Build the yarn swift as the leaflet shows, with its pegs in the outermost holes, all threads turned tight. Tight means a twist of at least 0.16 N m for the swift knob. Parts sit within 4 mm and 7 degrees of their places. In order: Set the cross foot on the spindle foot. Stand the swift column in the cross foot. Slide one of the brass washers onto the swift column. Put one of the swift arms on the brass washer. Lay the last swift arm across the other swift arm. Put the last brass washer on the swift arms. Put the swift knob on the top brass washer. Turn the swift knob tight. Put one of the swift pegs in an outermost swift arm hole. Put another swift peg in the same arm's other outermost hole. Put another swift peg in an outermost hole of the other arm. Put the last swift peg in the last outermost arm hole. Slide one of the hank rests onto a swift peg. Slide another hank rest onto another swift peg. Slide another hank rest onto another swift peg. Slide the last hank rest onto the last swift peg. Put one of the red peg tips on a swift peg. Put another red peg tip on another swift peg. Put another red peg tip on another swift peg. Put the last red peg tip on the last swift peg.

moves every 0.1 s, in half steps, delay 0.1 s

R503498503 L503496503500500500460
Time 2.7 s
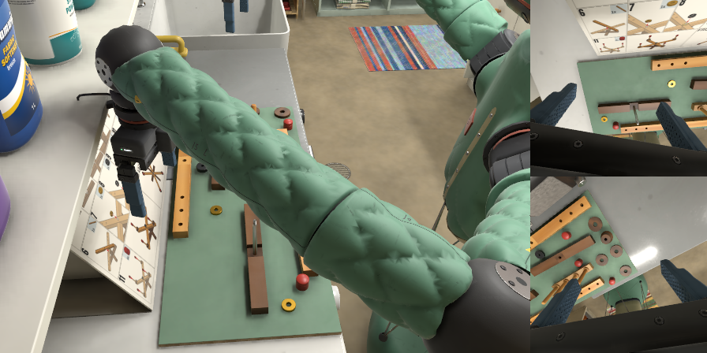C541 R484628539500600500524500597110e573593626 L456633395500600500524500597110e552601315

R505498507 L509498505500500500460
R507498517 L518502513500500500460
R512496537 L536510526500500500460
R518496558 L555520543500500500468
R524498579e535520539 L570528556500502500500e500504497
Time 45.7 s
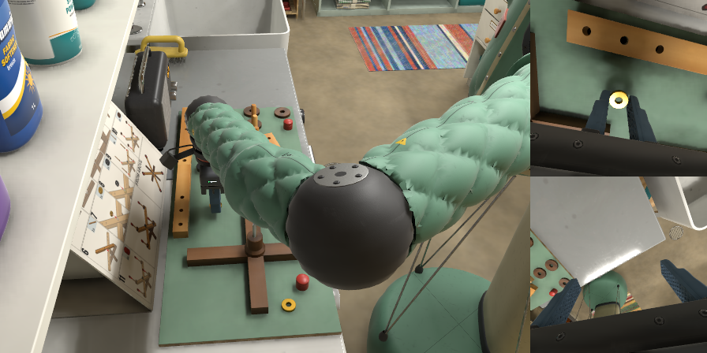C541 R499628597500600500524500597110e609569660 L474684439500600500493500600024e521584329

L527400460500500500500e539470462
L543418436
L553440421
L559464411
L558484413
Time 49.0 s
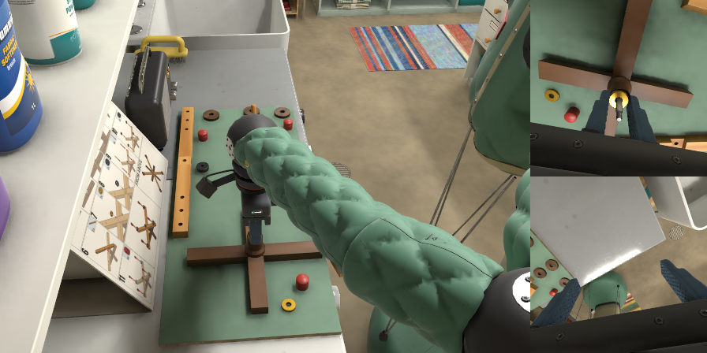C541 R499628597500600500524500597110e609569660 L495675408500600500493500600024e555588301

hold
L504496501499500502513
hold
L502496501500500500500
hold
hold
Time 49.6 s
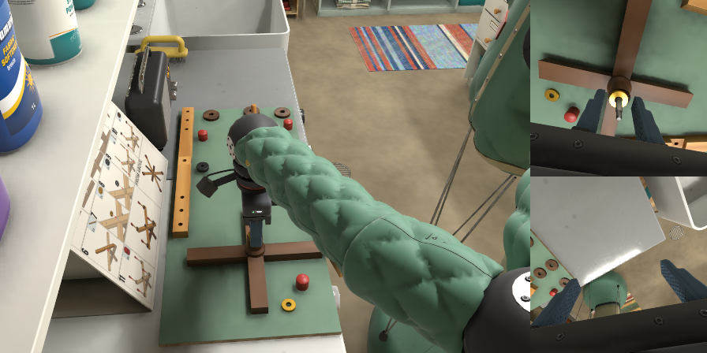C541 R499628597500600500524500597110e609569660 L495675408500600500493500600037e555588301

hold
L504486501
L504472501e491490508
L503448500e495482506
L503432503
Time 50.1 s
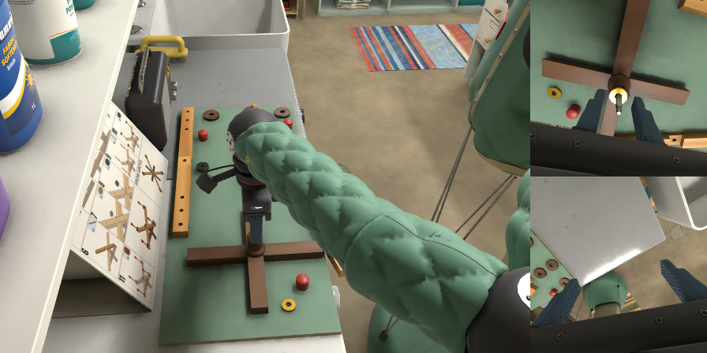C541 R499628597500600500524500597110e609569660 L495671408500600500493500600037e555587301

L509432514500502500500
L517444526500506500500
L525470538500518500500
L528492543500528500500
L527506542500534500500
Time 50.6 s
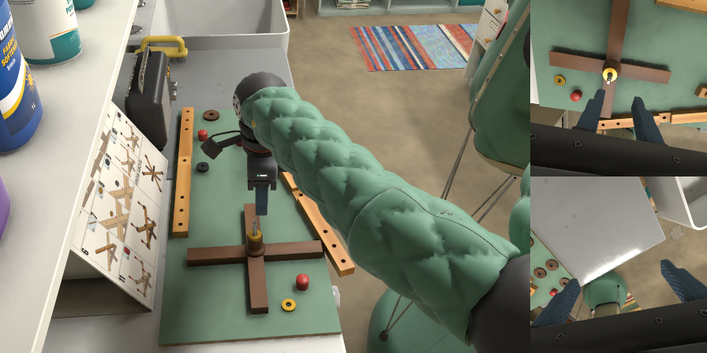C541 R499628597500600500525500597110e609569660 L498659414500600500502500600037e555584301

L524510540500538500506
L522512535500538500500e461488527
L524514534500540500500
L524516534500540500500
L524520534500540500500
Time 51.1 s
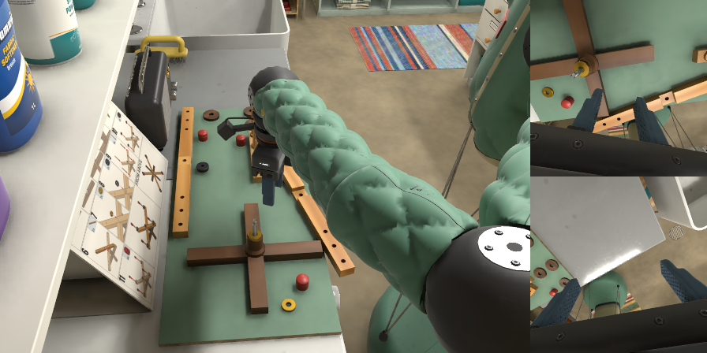C541 R499628597500600500524500597110e609569660 L504663423500600500535500594043e547582306

L521518534500538500500
L522518533500538500500
L524518534500538500500e458496535
L524518534500538500500e458494535
L524520534500538500500e458494535
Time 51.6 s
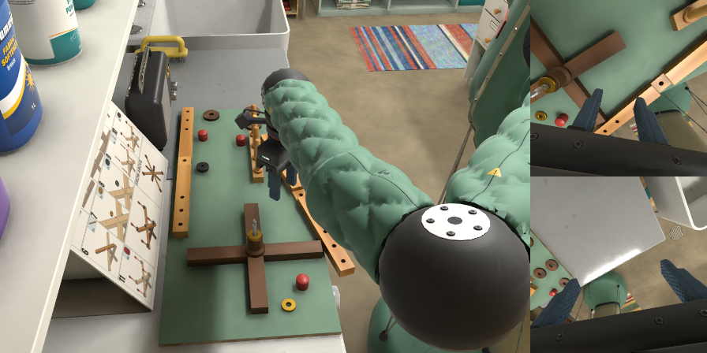C541 R499628597500600500524500597110e609569660 L509668432500600500565500576043e539582312

L522520533500538500500
L522522533500540500500
L522520533500538500500
L524522534500536500500
L525524538500534500500
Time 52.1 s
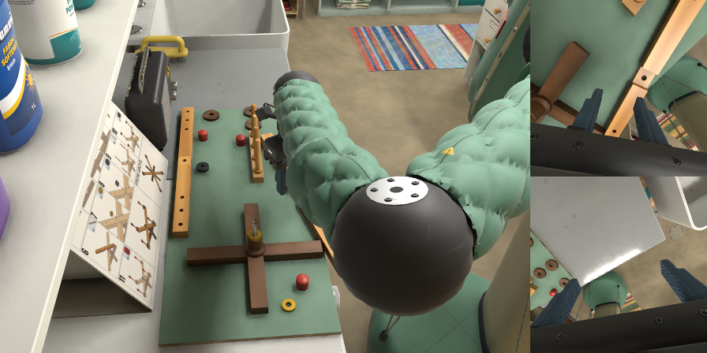C541 R499628597500600500524500597110e609569660 L514674441500600500587500549043e530581320

L525528538502526501500
L524528537502518501500e458506548
L519524527500510500500
L512514516
hold
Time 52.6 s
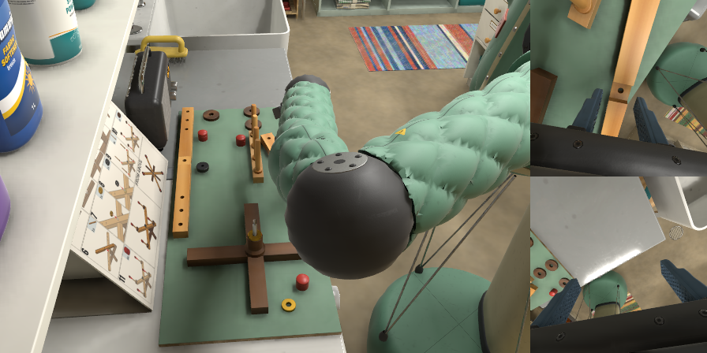C541 R499628597500600500524500597110e609568660 L519681449500600499594500533043e520583331

hold
L501498498
hold
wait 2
L503498497
hold
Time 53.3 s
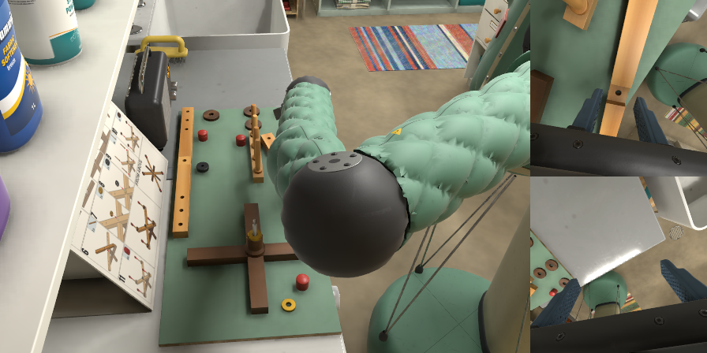C541 R499628597500600500524500597110e609569660 L519682450500600500594500533043e519583332

hold
L501498498
hold
hold
L501506498
L501516498
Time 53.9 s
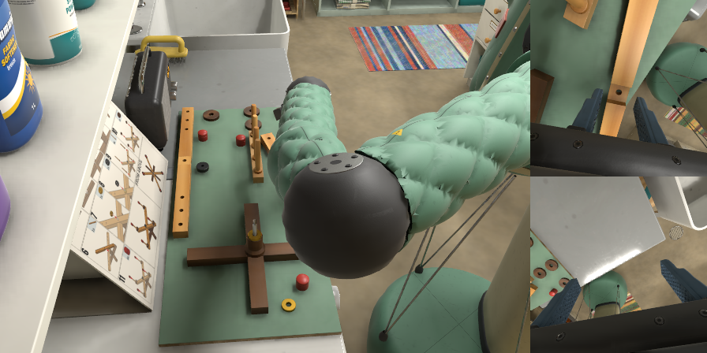C541 R499628597500600500524500597110e609569660 L519682450500600500594500533043e520583331

L501526498
L501530498
L501526498
L503516500
hold
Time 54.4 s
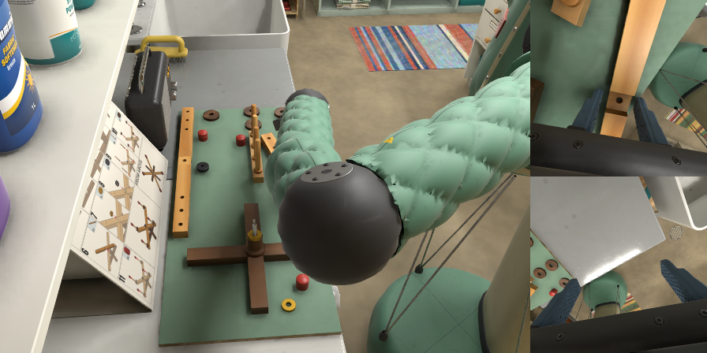C541 R499628597500600500524500597110e609569660 L519689449500600500594500533043e519587332

hold
hold
L501498498500500500460
L501498498500500500460
L501498498500500500460
L501498498500500500490
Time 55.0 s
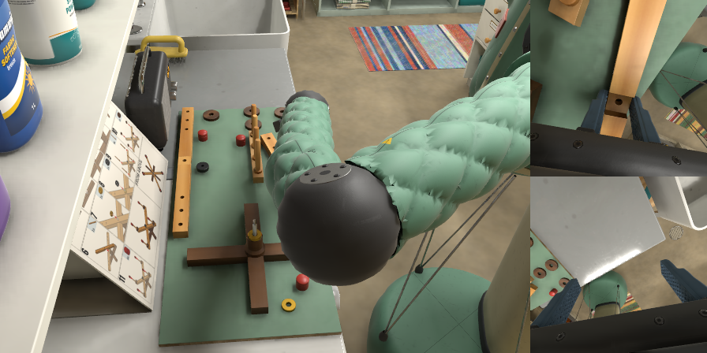C541 R499628597500600500524500597110e609568660 L519690449500600500594500533031e519588333

L503498500500500500490
L503498500500500500490
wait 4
L501486498
L501472498
L500446500e504474495
L503422500e508462494
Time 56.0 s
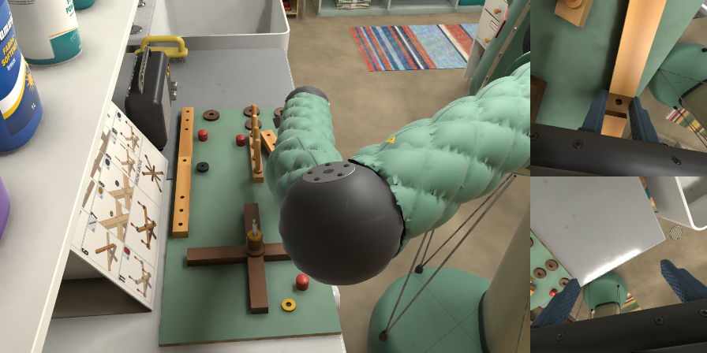C541 R499628597500600500524500597110e609569660 L519686449500600500594500533029e519587332

L503400500e513456488
L501392498e516454488
L496388489e524452479
L490394478500498500500e533456468
L476418455500490500500
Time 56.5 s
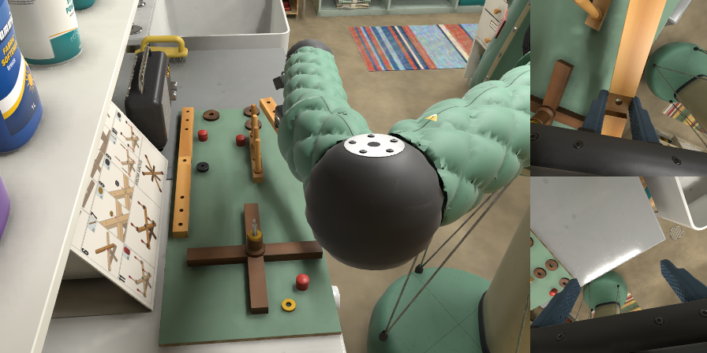C541 R499628597500600500524500597110e609569660 L519661448500600500594500533029e524575327

L462442435500480500500
L455474421500470500500
L453498417500464500500
L451514417500462500500e555526450
L451520420500462500500e548526460
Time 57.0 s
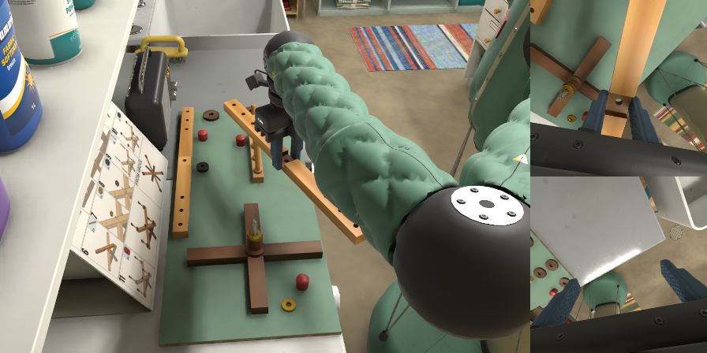C541 R499628597500600500525500597110e609569660 L508652430500600500584500554029e541576312

L452524421499464502500e544524464
L458524426499468502500e538522472
L463522436499476502500e528518480
L471518448500486500500e519514487
L482514469
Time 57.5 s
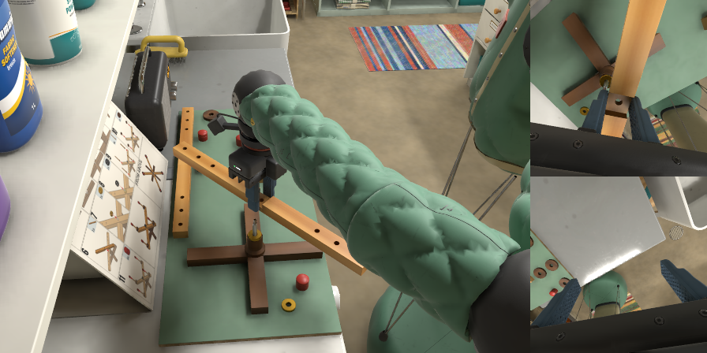C541 R499628597500600500525500597110e609569660 L497659411500600500566500575029e555582301

L492508482
L498502493499500502500
L501498498
hold
L503496503
hold
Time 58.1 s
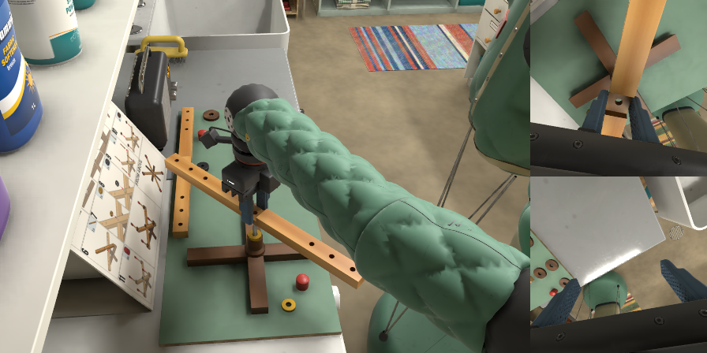C541 R499628597500600500524500597110e609569660 L495661407500600500565500576029e558584299

hold
L503494503
hold
L503494503
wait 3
L502504501
L502510501501500498500
L502516501
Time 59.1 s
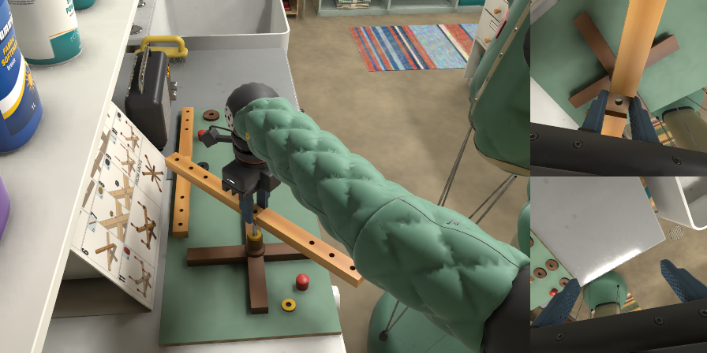C541 R499628597500600500524500597110e609569660 L495661408500600500565500576029e557584300

L502518501
L503520503
L503522503
L503526500
L503528500
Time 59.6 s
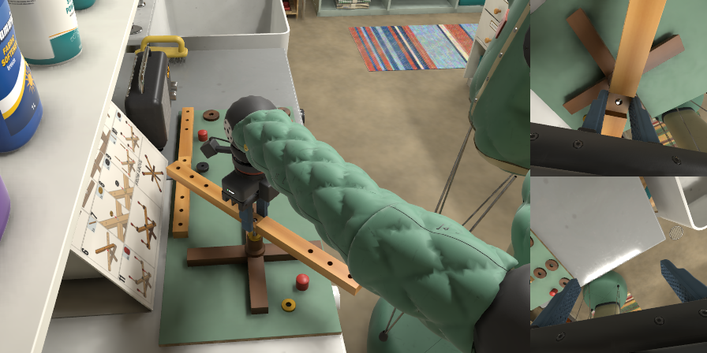C541 R499628597500600500524500597110e609569660 L495667408501600501565499576029e556585300

L503522500
L504514501
hold
L502498501
L502496501
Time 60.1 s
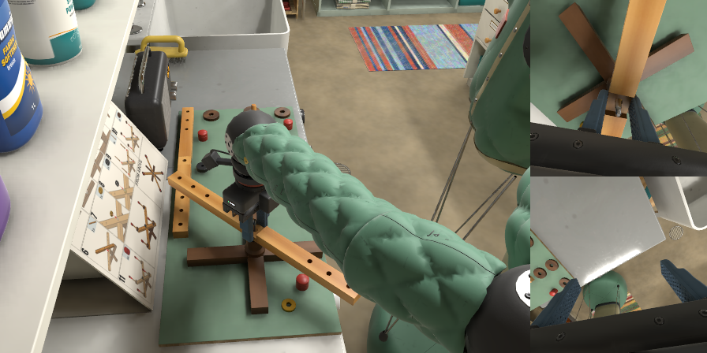C541 R499628597500600500524500597110e609569660 L495673408501600501565499576029e555587301

hold
L503496500502500501512
hold
hold
hold
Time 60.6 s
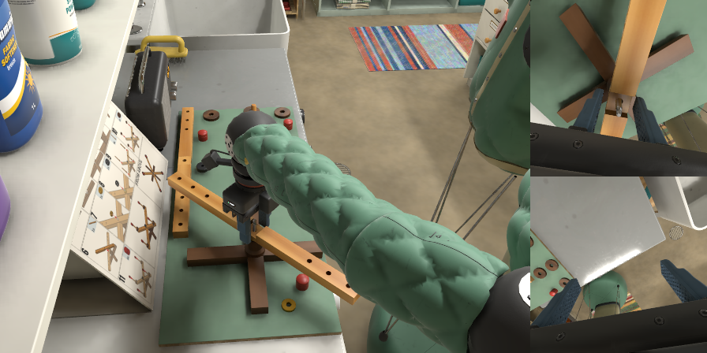C541 R499628597500600500524500597110e609569660 L495673408500600501565499576041e556587300

hold
L503498503
hold
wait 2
L503484500
L502470501e489486509
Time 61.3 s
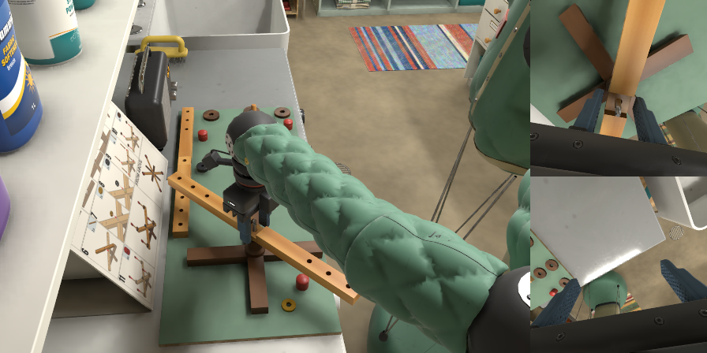C541 R499628597500600500524500597110e609569660 L495673408500600501565499576041e556587301

L499446504
L495426514
L481426540498502499500
L468440567497508500500
L455462588497518503500
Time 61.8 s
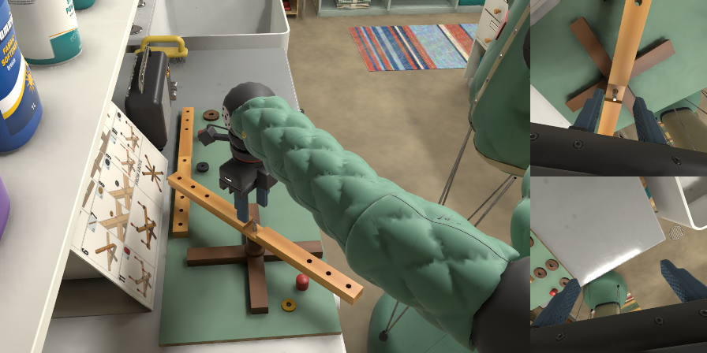C541 R499628597500600500525500597110e609569660 L493660411500600501566499575041e554583302

L450478600497528503503e394456588
L449490601497534503500e396460595
L449490601496538505500e402468597
L450492600498540506500e409476601
L448490598498538506500
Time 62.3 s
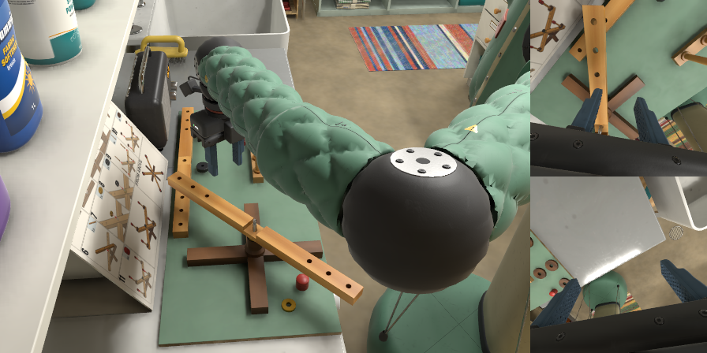C541 R499628597500600500524500597110e609569660 L479655436498600498582502557044e529573323

L446494601498538506500
L447496603499538507500
L448500598500538506500e435496605
L447502600500538506500e439496606
L448510598500530506500e442506609
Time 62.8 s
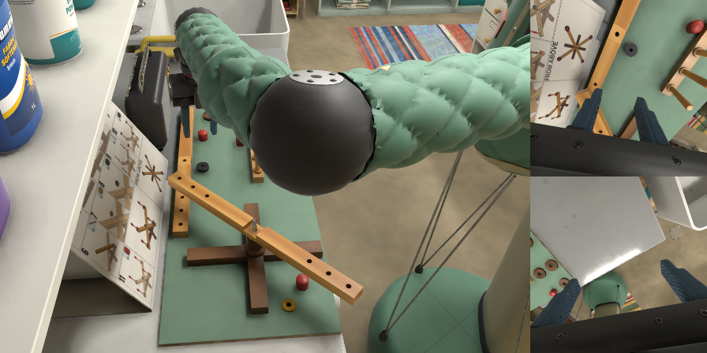C541 R499628597500600500524500597110e609569660 L466654459494600498595507529044e511569347

L452520591500522506500e449518601
L462536571500514503500e458524588
L473550549
L487568524
L496580505
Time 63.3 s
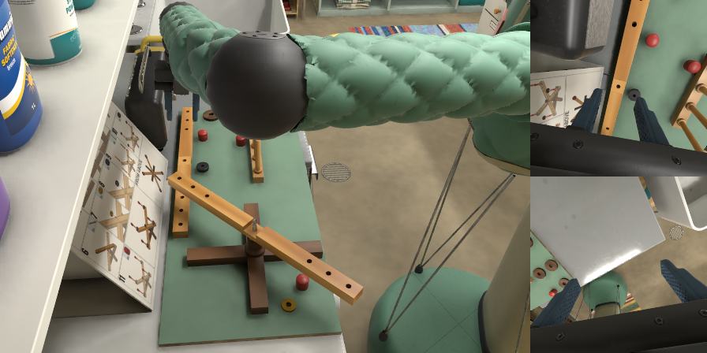C541 R499628598500600500524500597110e609569660 L453662483491600499599509507044e500571369

L501576496502500501500e486548522
L502562494e490534518
L503542497
L503524497
L501510498
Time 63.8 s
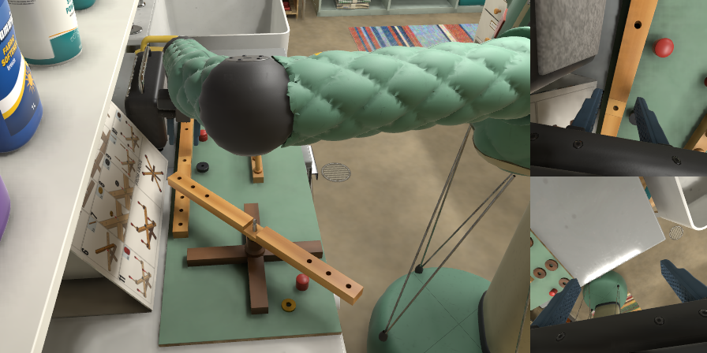C541 R499628597500600500524500597110e609569660 L453680484490600499599510507044e497580372

hold
hold
hold
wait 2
L502498494
L501498493
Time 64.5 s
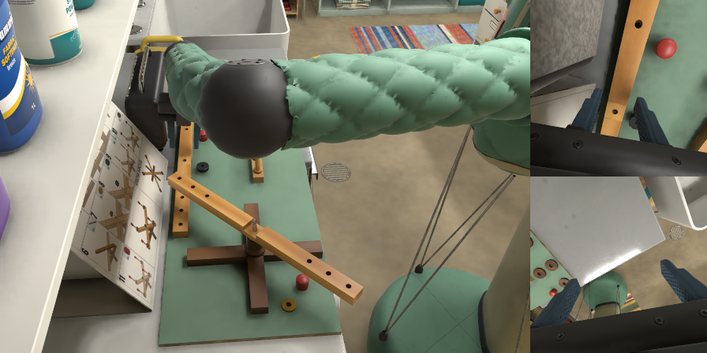C541 R499628597500600500524500597110e609569660 L453681484490600499599510508044e497581372

hold
hold
hold
L501506498
L501516498
L501526498
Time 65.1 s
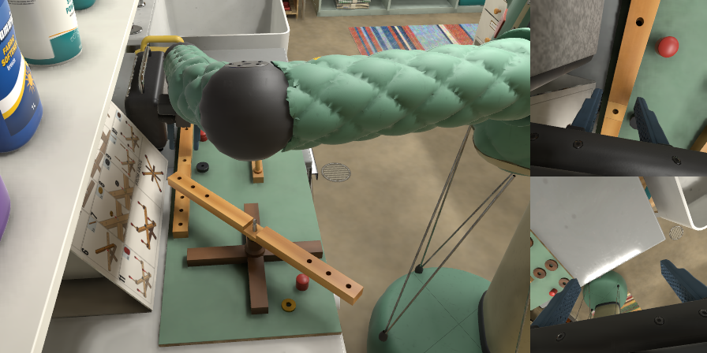C541 R499628597500600500524500597110e609569660 L453682484490600499599510508044e497581372

L503530497
L503526497
L501514498
L501506498
hold
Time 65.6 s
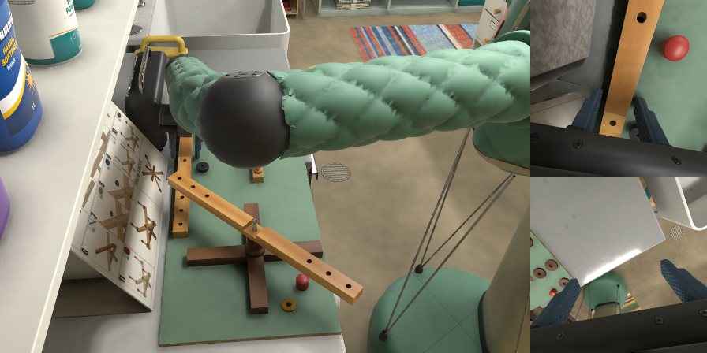C541 R499628597500600500524500597110e609569660 L453689484490600499599510508044e496585373

hold
L503498497500500500460
L503498497500500500460
L501496498502500501460
L501496498502500501469
L500498497
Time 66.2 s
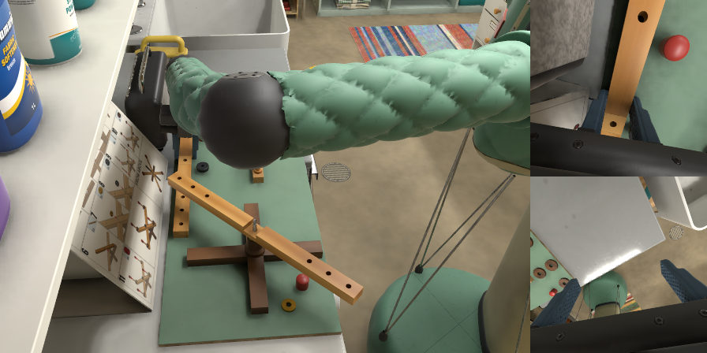C541 R499628597500600500524500597110e609569660 L453689484490600499599510507029e496585373

L500498497500500500500
hold
hold
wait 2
L503486497
L504472498e498490509
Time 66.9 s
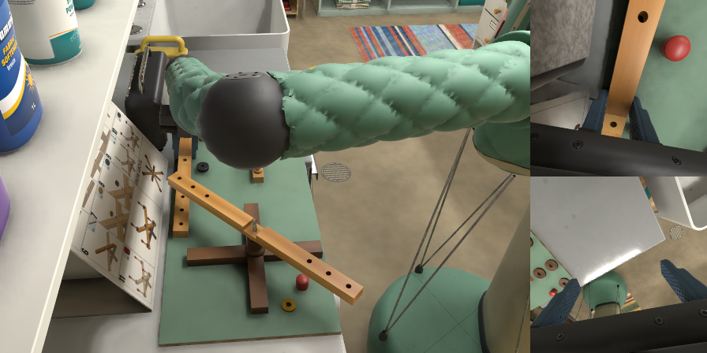C541 R499628597500600500524500597110e609569660 L452689484490600499599510508029e496585373

L509462505e497486513
L517458514e494484522
L530472532
L541486544
L549496551
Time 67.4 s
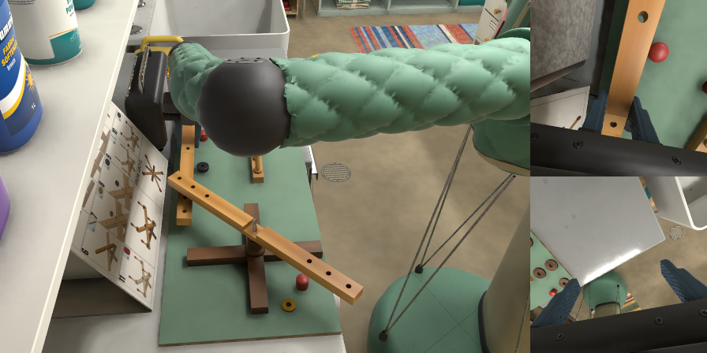C541 R499628597500600500525500597110e609569660 L456682487490599499599510508029e496581374

L549496551
L549496551e485508553
L546494548e486504552
L536484537e490496545
L527468524
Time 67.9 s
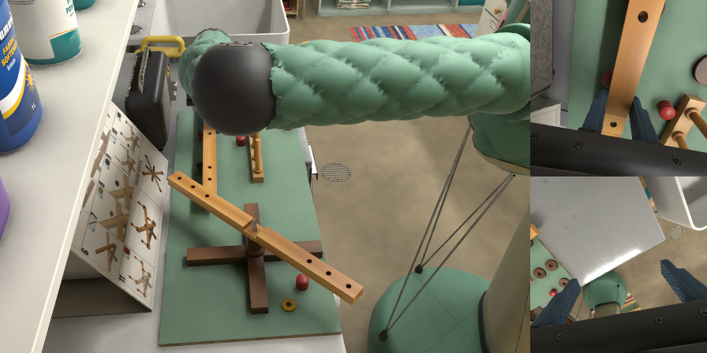C541 R499628597500600500524500597110e609568660 L467681501490599499599510508029e493580384

L516440503
L509416487
L513410458500504500500e515462462
L521414433500506500500e523460438
L528440413500514497500e529478419
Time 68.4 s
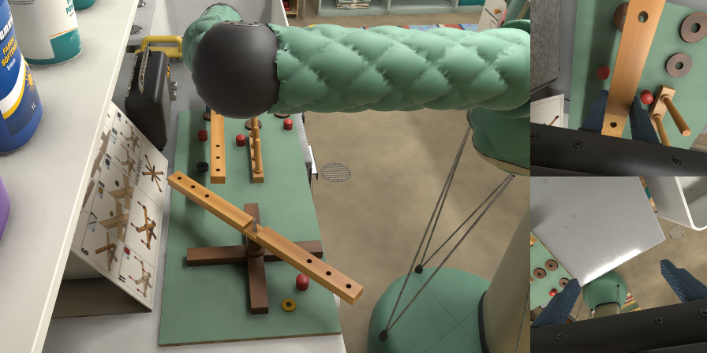C541 R499628597500600500524500597110e609569660 L472666501490599499599510507029e495572381

L531464397500522494500e535496403
L534482389500528494500e540506400
L536484386498532496500e546510396
L538486387497534495500e549512402
L537484388497534495500e553512406
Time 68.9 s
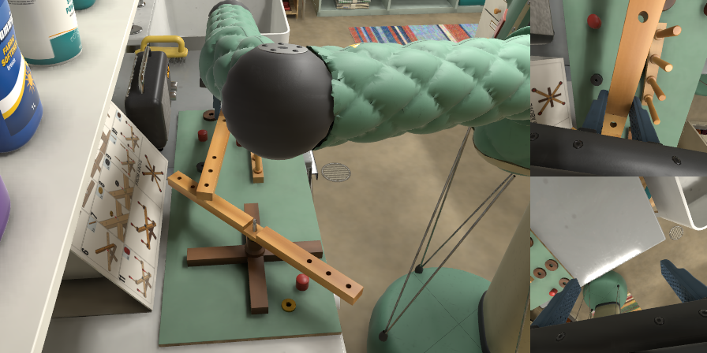C541 R499628597500600500525500597110e609569660 L480657476493600502599508486029e507569354

L535486390497534495500e559512405
L535488387497534495500e565518405
L536490386497534495500e569520409
L536490386497534495500e574520413
L536494386497534495500e578520417
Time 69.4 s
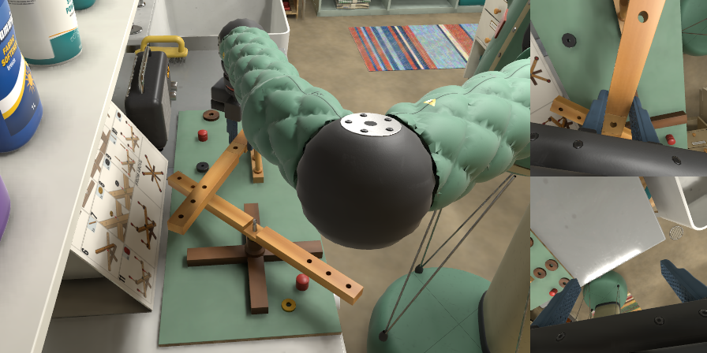C541 R499628597500600500524500597110e609569660 L489654447497600501590503456029e525572327

L534500389498530496500
L533508393497524497500
L529516406497516497500
L522528429
L517536454
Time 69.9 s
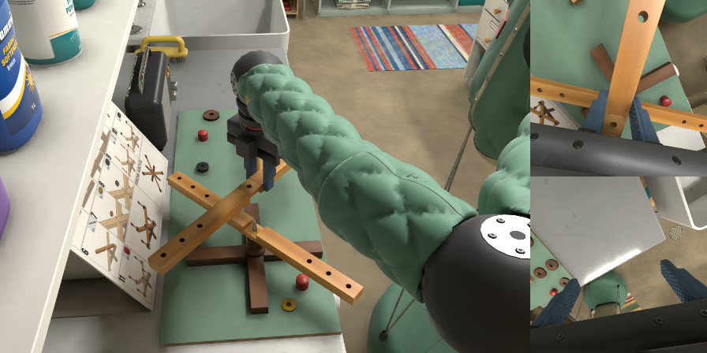C541 R499628597500600500525500597110e609569660 L498656420501600500576499436029e548580306

L508532478499500502500
L505522494
hold
hold
hold
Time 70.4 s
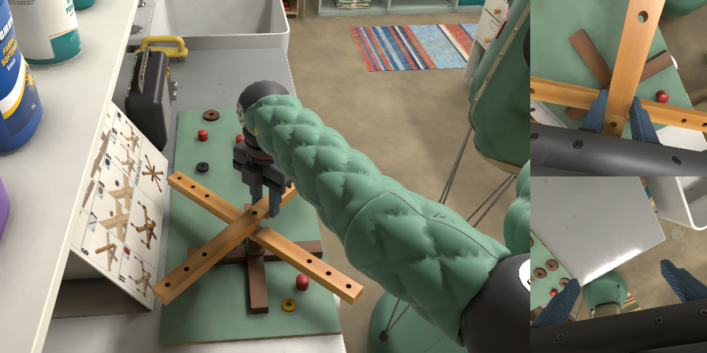C541 R499628597500600500524500597110e609569660 L500663413501600500576499435029e554584302

hold
hold
hold
L502496504
hold
L502496504
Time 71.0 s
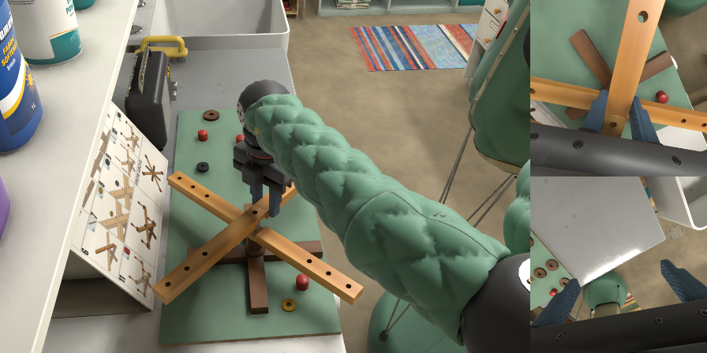C541 R499628597500600500524500597110e609569660 L500663413501600500576499435029e554584302

hold
hold
hold
L503502500e486492509
L502510501500502500500
L503514503
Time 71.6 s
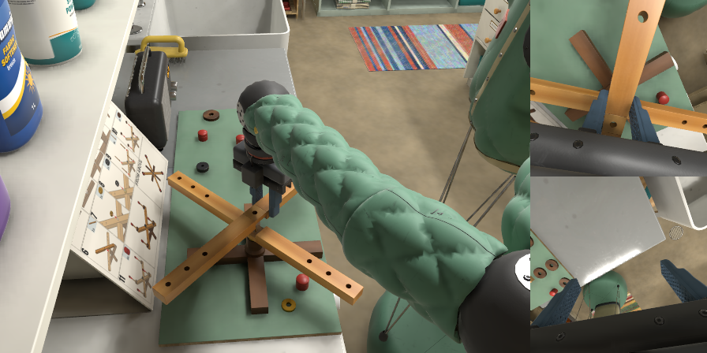C541 R499628597500600500524500597110e609569660 L500664414501600500576499435029e553584302

L503518503
L502518501
L503518500
L503516500
L503516500
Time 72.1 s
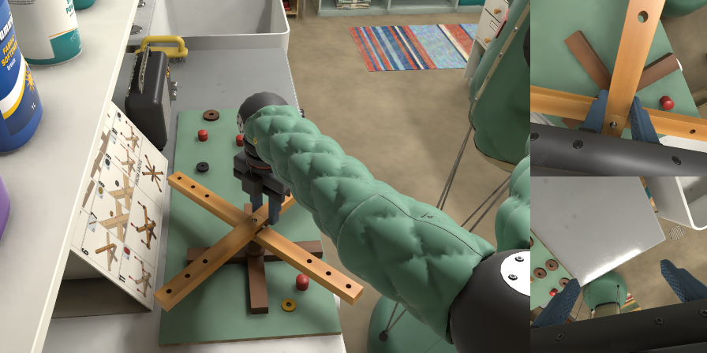C541 R499628597500600500524500597110e609569660 L500669414501600500575499434029e552585303

L502512501
L502508501
L503502500
hold
hold
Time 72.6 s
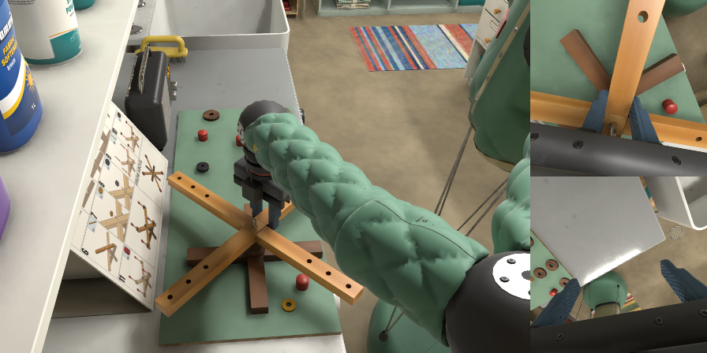C541 R499628597500600500524500597110e609569660 L500673414501600500575499434029e551586303

hold
L502498501500500500513
hold
hold
hold
hold
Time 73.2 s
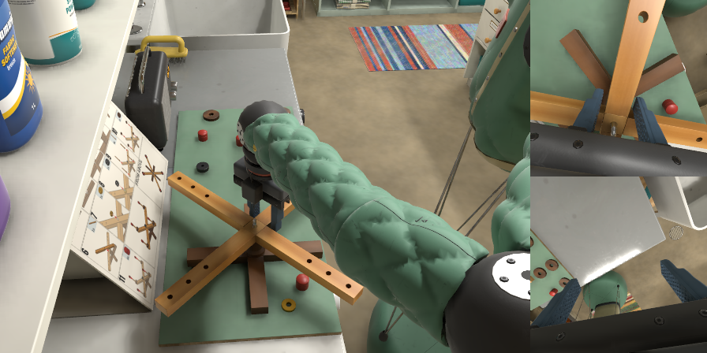C541 R499628597500600500524500597110e609569660 L500673414501600500575499434042e551586303

hold
hold
L503496500
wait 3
L503486500
L503470500
L505450491
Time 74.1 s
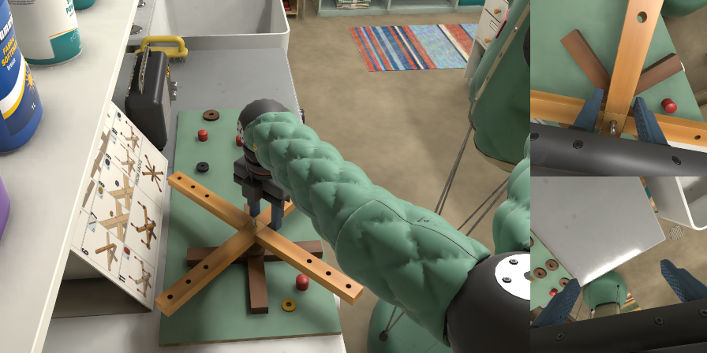C541 R499628597500600500524500597110e609569660 L500671414501600500575499434042e552586303

L510436477502498501500
L519440448504490498500
L527454420507482495497
L532478403509474492500
L533498396512472492500
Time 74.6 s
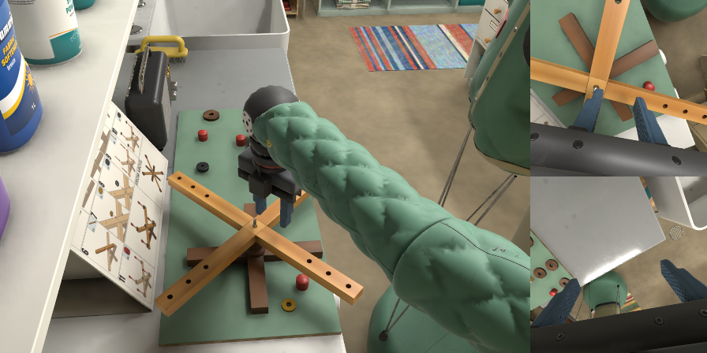C541 R499628597500600500524500597110e609569660 L503659404502600503579500439042e567588295

L530522402511474494500
L527542417507480495500e591538476
L518562446503488497500
L510576474
L505576491
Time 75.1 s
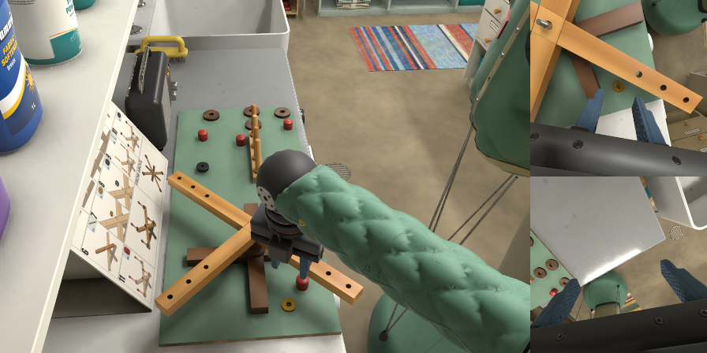C541 R499628597500600500525500597110e609569660 L510669381506599512590500456039e595599285

L503560500
L502540501
L503524500
L503508500
L504500501
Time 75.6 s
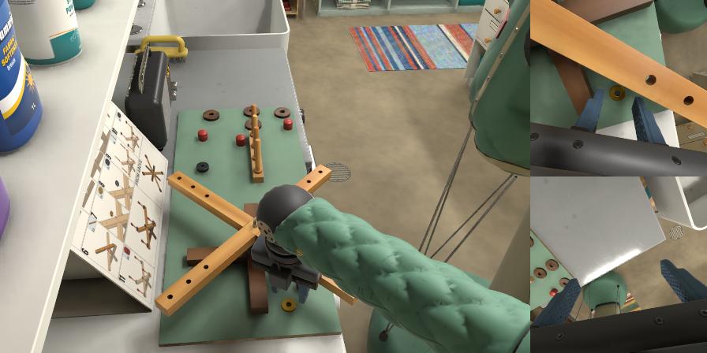C541 R499628597500600500524500597110e608569660 L510681380506599511590500456039e593598285

hold
hold
L502506501
L500516500
L501526498
L502530501
